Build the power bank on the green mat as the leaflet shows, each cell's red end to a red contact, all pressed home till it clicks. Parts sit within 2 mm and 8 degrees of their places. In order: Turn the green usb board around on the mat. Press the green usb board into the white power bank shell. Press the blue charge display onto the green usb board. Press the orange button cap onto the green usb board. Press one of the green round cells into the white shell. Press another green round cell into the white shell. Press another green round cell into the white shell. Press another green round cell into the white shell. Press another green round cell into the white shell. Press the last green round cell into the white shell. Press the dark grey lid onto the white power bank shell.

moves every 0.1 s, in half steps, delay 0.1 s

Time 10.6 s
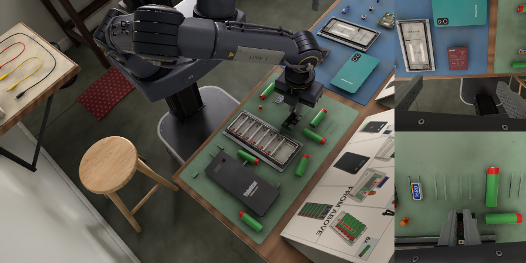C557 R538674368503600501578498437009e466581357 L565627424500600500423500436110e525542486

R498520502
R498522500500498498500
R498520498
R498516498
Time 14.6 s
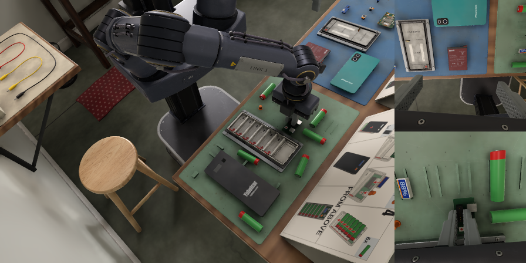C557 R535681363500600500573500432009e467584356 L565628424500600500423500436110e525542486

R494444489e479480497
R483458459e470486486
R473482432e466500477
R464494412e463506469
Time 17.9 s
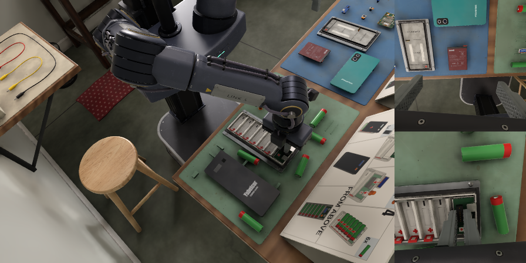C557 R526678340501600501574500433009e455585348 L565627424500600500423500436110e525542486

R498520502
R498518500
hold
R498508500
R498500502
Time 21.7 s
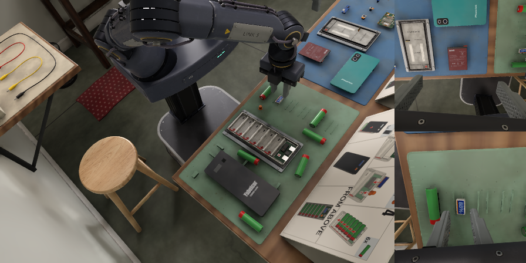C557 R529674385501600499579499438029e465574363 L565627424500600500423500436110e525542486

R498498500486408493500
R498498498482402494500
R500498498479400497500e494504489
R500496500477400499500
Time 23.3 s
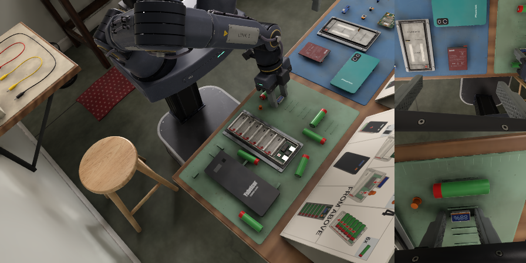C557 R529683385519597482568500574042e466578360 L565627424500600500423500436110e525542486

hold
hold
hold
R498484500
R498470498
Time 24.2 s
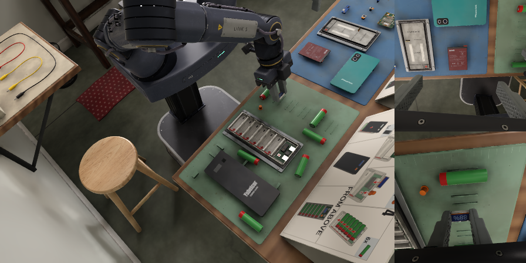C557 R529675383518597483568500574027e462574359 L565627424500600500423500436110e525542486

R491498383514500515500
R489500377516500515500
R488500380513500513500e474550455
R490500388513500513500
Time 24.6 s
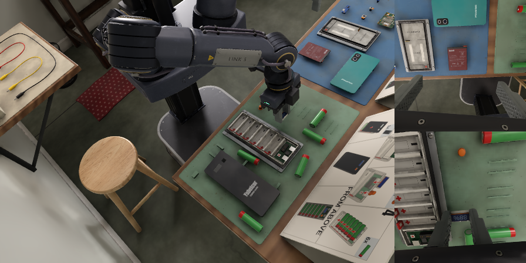C557 R528673360508599493568500574027e454580349 L565627424500600500423500436110e525542486

R492502416508500510500
R494502454505500505500
R496504482
R499504494
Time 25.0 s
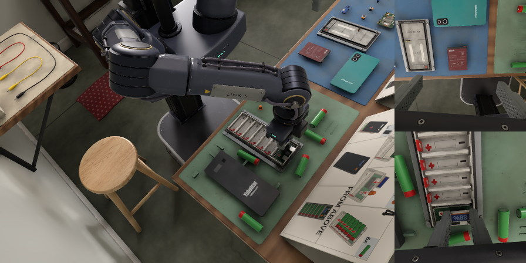C557 R526674342501600500568499573027e452588344 L565627424500600500423500436110e525542486

R500502500498500500500
hold
hold
hold
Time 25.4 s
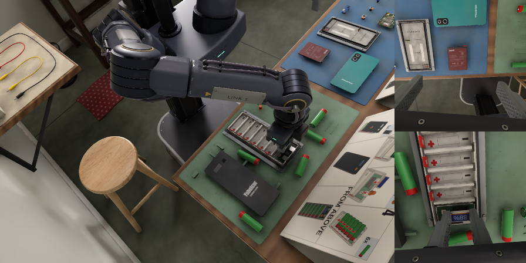C557 R526675341500600500568500573027e452589344 L565627424500600500423500436110e525542486

R498504500
R500510502502498502500
R498512502
R498510502500500500500
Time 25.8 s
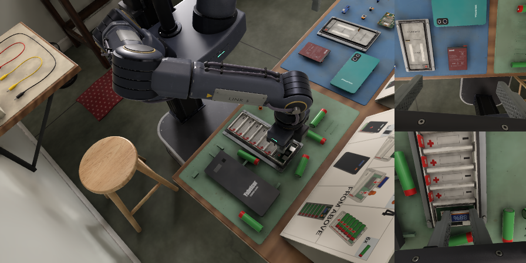C557 R526676341499600501567500574027e453590344 L565627424500600500423500436110e525542486

R498508500
R498506500
R498504500
hold
hold
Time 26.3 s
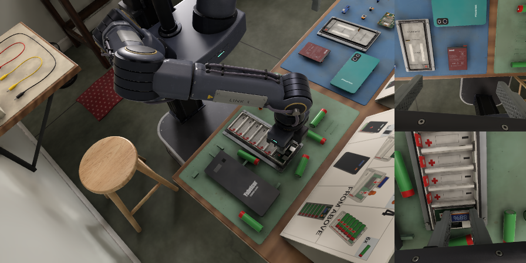C557 R526677341500600500567500574027e453591344 L565627424500600500423500436110e525542486

R498510500
R498514500
R498518500
R498522500
R498522500
R498520500
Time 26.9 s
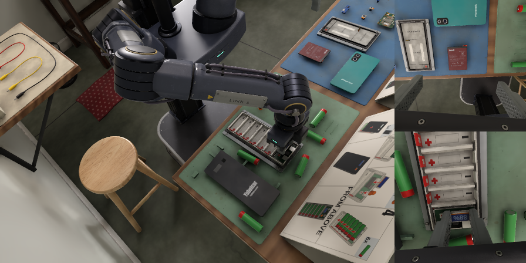C557 R527678341500600500568500574027e453591344 L565627424500600500423500436110e525542486

R498510500
R498502500
R498500500
hold
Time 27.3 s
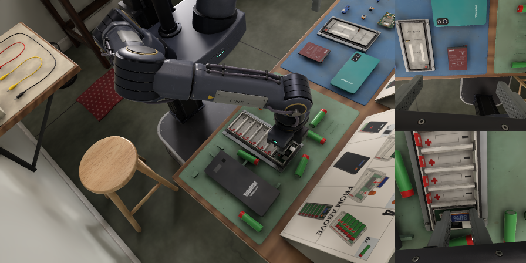C557 R527678341500600500568500574027e454591344 L565628424500600500423500436110e525542486

hold
hold
R498500500500500500510
R498500500500500500507
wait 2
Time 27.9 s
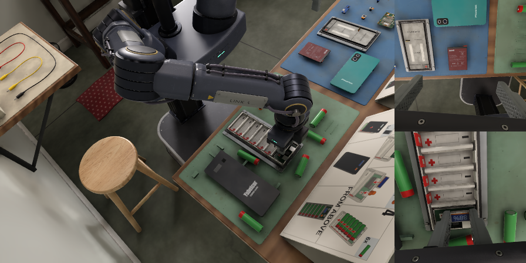C557 R527678341500600500567500574027e453591344 L565627424500600500423500436110e525542486

hold
hold
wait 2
R498488502
R497476503500500500490
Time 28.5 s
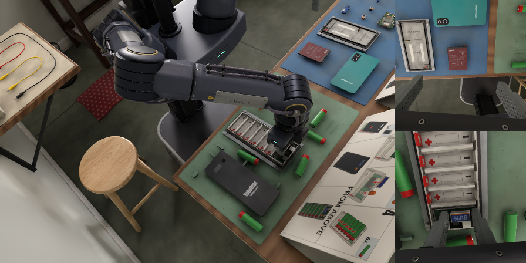C557 R526678341499600500568500574034e453591344 L565627424500600500423500436110e525542486

R496468509500506500500
R491466525500518500500
R481476555500542500500
R472490586500566500500
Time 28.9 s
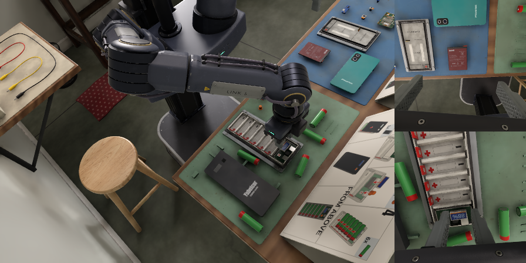C557 R525671345500600500575500567025e452587345 L565627424500600500423500436110e525542486

R466498606500580500500e496452528
R463498613500588500500e501450534
R463500611500588500500e509450541
R467500600500578500500e513454542
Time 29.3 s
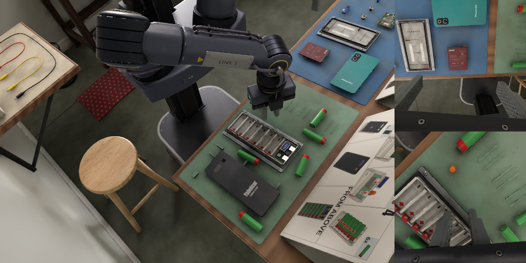C557 R518671367500600500599500513024e451576351 L565627424500600500423500436110e525542486

R476500569500552500500e511472530
R487502536500528500500
R495504513500514500500
R497504505
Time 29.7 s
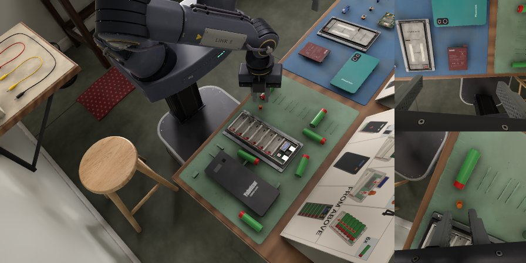C557 R514672380500600500598500479024e453569358 L565627424500600500423500436110e525542486

hold
R498500500
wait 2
R498508500
R498516500
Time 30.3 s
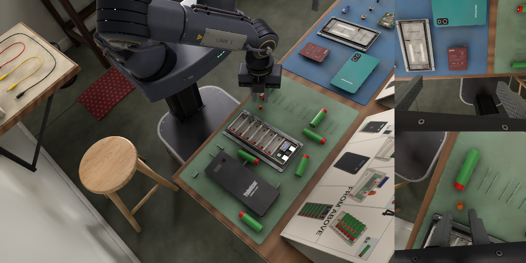C557 R514672380500600500598500478024e453569358 L565627424500600500423500436110e525542486

R498532498
R498544498
R498536498
R498522500
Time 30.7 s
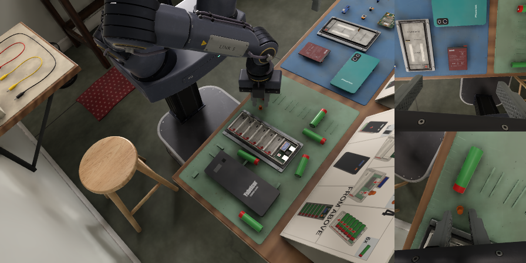C557 R514679379500600500598500478024e456572357 L565627424500600500423500436110e525542486

R498510500500500500500
hold
hold
R498498500500500500476
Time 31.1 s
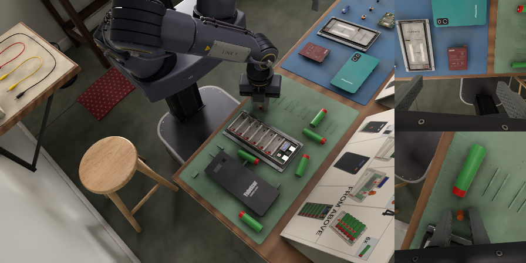C557 R514682379500600500598500478024e458573357 L565627424500600500423500436110e525542486

hold
hold
hold
hold
hold
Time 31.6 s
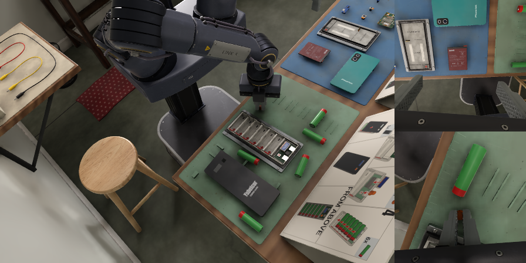C557 R514682379500600500598500478007e458573357 L565627424500600500423500436110e525542486

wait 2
R498484502
R498470500
R499456494500502500500
R502452479500506500500
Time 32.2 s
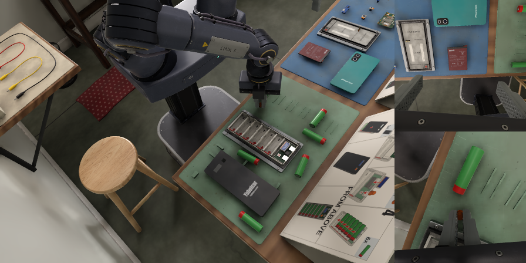C557 R514678379500600500598500478007e456572357 L565627424500600500423500436110e525542486

R508466445500518500500
R515486409500532500500
R517500384500540500500
R519500375500542500500
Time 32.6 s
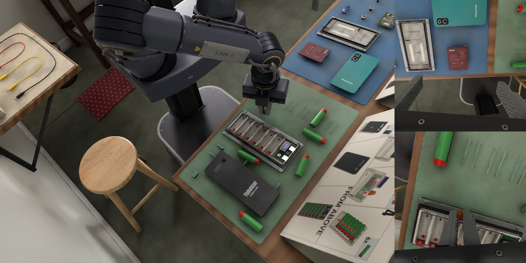C557 R517672365500600500592500462007e452570356 L565627424500600500423500436110e525542486

R520500377500542500500e498538472
R518498385500540498500e505538474
R512500415498530498500e506530482
R506502452498518500500e508518492
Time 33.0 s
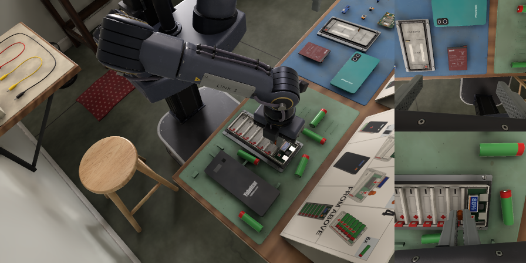C557 R521672340500600501577501437007e451578350 L565627424500600500423500436110e525542486

R502504483e507512496
R501504496
hold
hold
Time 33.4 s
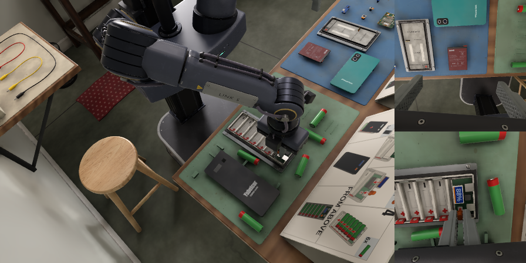C557 R522674336499600500574501433007e452580349 L565627424500600500423500436110e525542486

hold
hold
hold
R498498502
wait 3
R498508500
R498516500500502498500
R498516500
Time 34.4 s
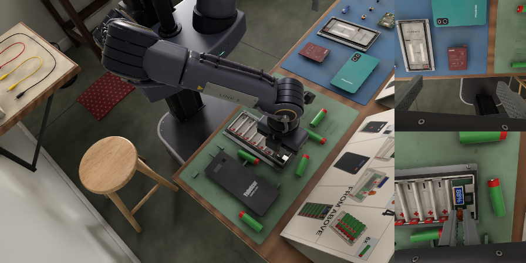C557 R522675336500600500574501433007e453581349 L565627424500600500423500436110e525542486

R498512502
R498508502
R498506500
hold
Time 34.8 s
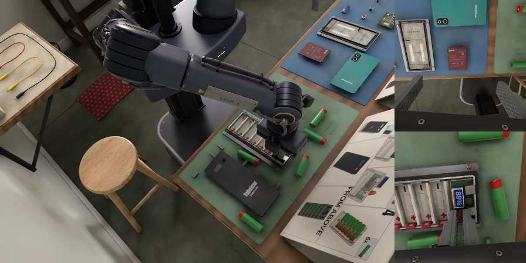C557 R522677336500600500574500432007e453582348 L565627424500600500423500436110e525542486

hold
R498508500
R498512500
R498514500
R498516502
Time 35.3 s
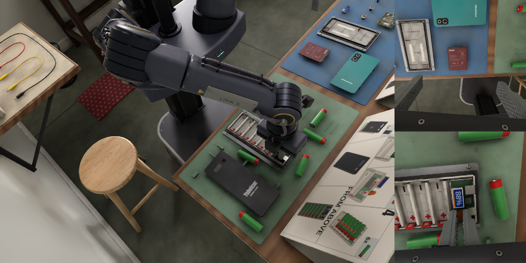C557 R522678336500600500574500432007e453582348 L565627424500600500423500436110e525542486

hold
hold
R498508502
R498502502
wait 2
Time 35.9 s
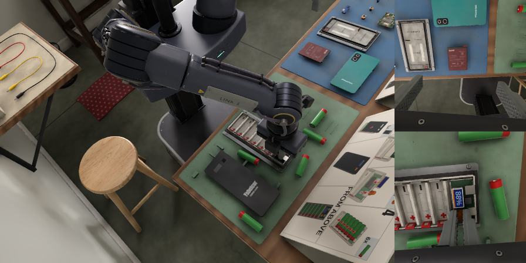C557 R522678336500600500574500432007e453582348 L565628424500600500423500436110e525542486

R498502502500500500511
hold
hold
hold
hold
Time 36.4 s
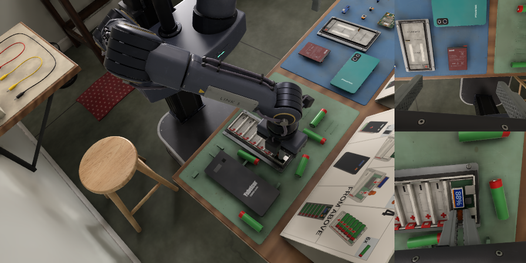C557 R522678336500600500574500432013e453582348 L565627424500600500423500436110e525542486

R498498500
hold
hold
hold
R498486500500500500540
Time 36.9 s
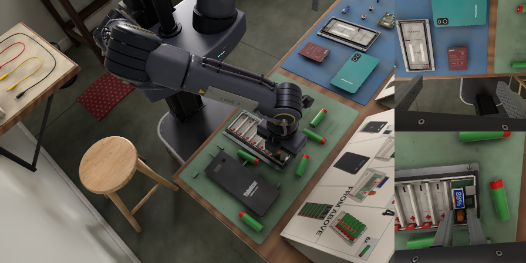C557 R522678336500600500574500432018e453582348 L565627424500600500423500436110e525542486

R496474501500498500540
R484466501500496500540
R464468504500494500540
R431478503500488500539
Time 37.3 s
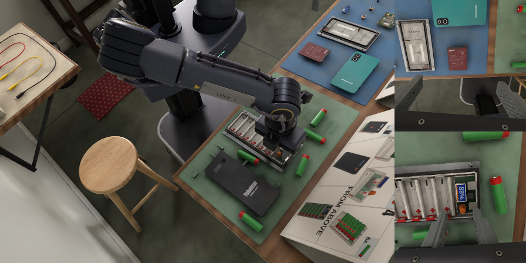C557 R520673336500600500575500434044e451580349 L565627424500600500423500436110e525542486

R407492504500482500500
R419500504500486500500
R449502503500492500500
R476504501500496500500
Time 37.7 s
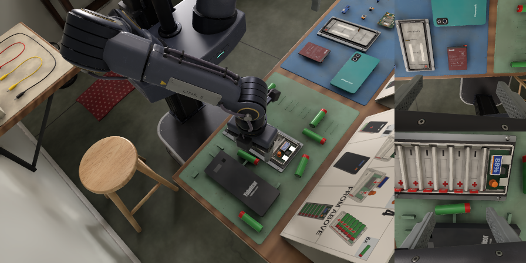C557 R504671336500600500581500441076e438572348 L565627424500600500423500436110e525542486

R492506502
hold
hold
hold
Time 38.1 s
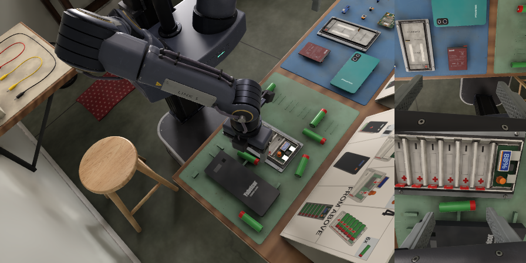C557 R502672336500600500582500442076e436571348 L565627424500600500423500436110e525542486

R497504503
R495512503
R495526505500502502500
R497534505
R498528502
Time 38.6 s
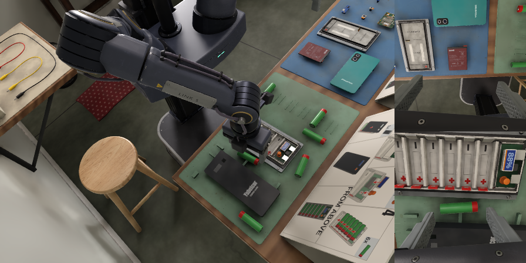C557 R501675337500600500581500442076e437572348 L565627424500600500423500436110e525542486

R498516500
R498506500
hold
hold
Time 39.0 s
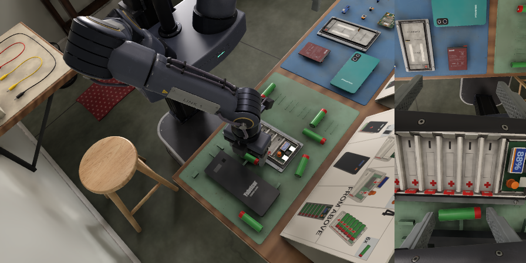C557 R501680337499600500581501442076e439575347 L565627424500600500423500436110e525542486

R498500502500500498477
hold
R498498500
hold
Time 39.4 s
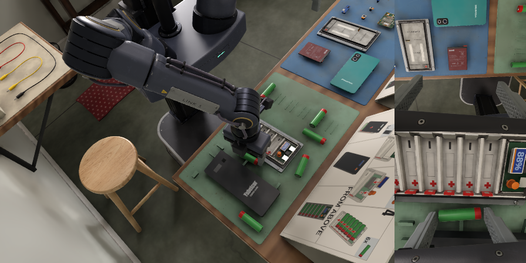C557 R501680337500600500581500442065e438574347 L565627424500600500423500436110e525542486

hold
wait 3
R498484500
R498470500500502500500
R499456506500506500500
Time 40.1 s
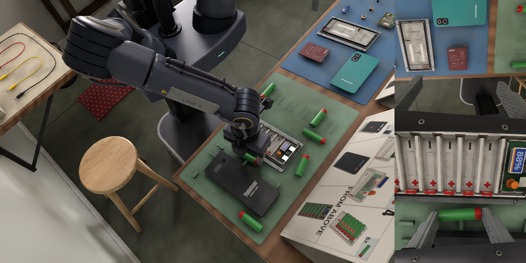C557 R501679337500600500581500442064e438574347 L565627424500600500423500436110e525542486

R498450511500518500500
R499464525500546500500
R499486541500576500500
R499498551500596500500e519474529
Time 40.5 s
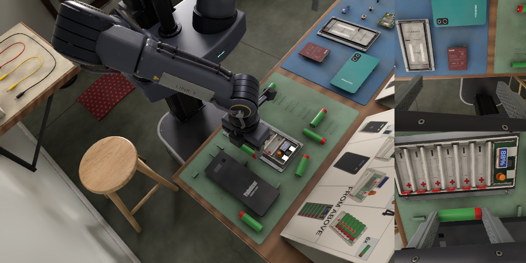C557 R501670339500600500570500429064e436568351 L565627424500600500423500436110e525542486

R498498554500604500500e519474533
R498498556500610500500
R498498556500608500500
R498498554500606500500
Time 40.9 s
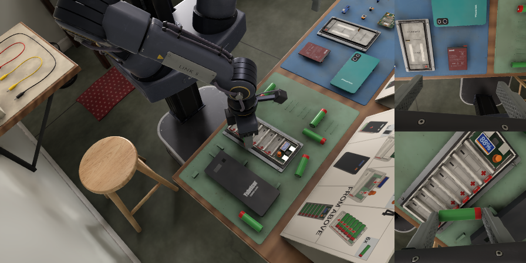C557 R501670351500600500503500400064e440562358 L565627424500600500423500436110e525542486

R499498549500598500500
R498500537502572500500
R498502521502542500500
R498504509500518500500
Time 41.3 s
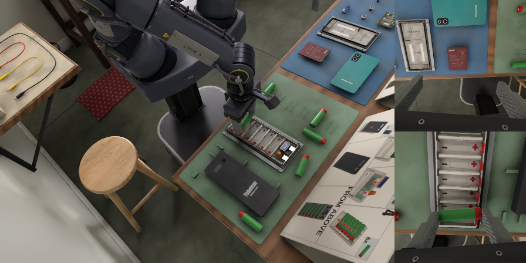C557 R501670361500600500439500421064e445556367 L565627424500600500423500436110e525542486

R497506503500506500500
R498504500
hold
hold
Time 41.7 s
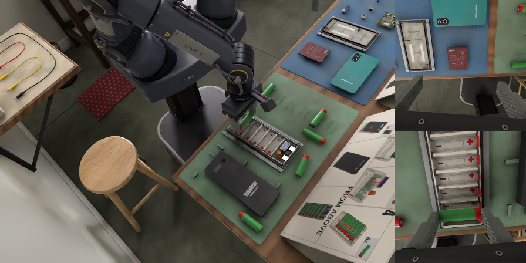C557 R501671362500600500432500426064e446556367 L565627424500600500423500436110e525542486

hold
R498506500
R498512500
R498516500
R500516502
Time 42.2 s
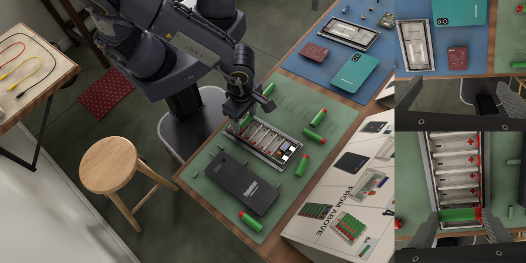C557 R501673361500600500433500426064e447557367 L565627424500600500423500436110e525542486

R498516502
R498516500
R498516500
R498516502
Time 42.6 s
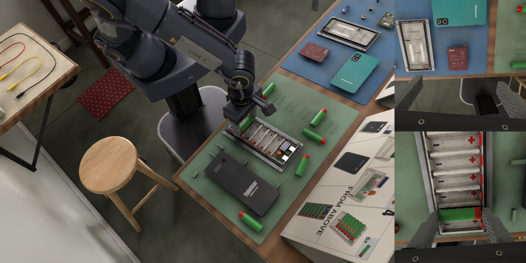C557 R501676361500600500433500426064e449559366 L565627424500600500423500436110e525542486

R498516502
R498512502
R498514502500500500500
R498512502
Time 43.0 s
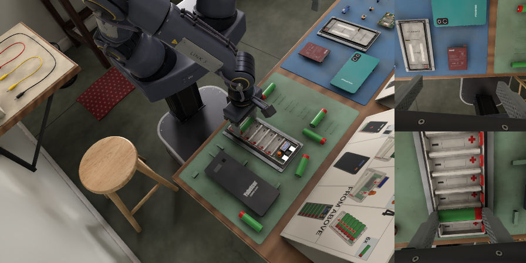C557 R501677361500600500433500426064e450559366 L565627424500600500423500436110e525542486

R498506502
R498500502
hold
hold
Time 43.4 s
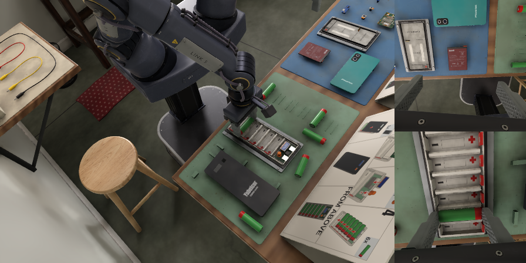C557 R501677361500600500432500426064e450559366 L565628424500600500423500436110e525542486

R498500502500500500512
hold
hold
hold
hold
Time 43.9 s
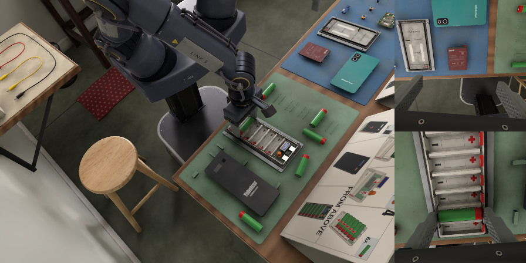C557 R501677361500600500432500426075e450559366 L565627424500600500423500436110e525542486

hold
hold
hold
R498488500
R500478500500498500500
